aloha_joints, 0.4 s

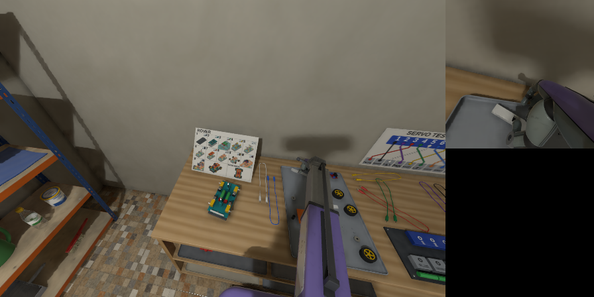R joints 18 78 270 11 -39 4, 878 -211 836, 10 22 -97, 92 -40 0, 16, tips 17 23 104, 17 72 105, 6 37 87, -8 31 78, -18 32 70. Torso joints 691. Base. Camera 45 184 1680, 75 13 -65, 17 -99 0
[0.309, 1.355, 0.270, 0.200, -0.689, 0.077, 0.17, 0.017, 0.023, 0.104, 0.017, 0.072, 0.105, 0.006, 0.037, 0.087, -0.008, 0.031, 0.078, -0.018, 0.032, 0.070, 0.691, 0.000, 0.000, 0.000]

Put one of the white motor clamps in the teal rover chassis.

[0.309, 1.344, 0.271, 0.202, -0.673, 0.074, 0.17, 0.017, 0.023, 0.104, 0.016, 0.072, 0.105, 0.007, 0.036, 0.087, -0.008, 0.031, 0.078, -0.018, 0.032, 0.071, 0.691, 0.000, 0.000, 0.000]
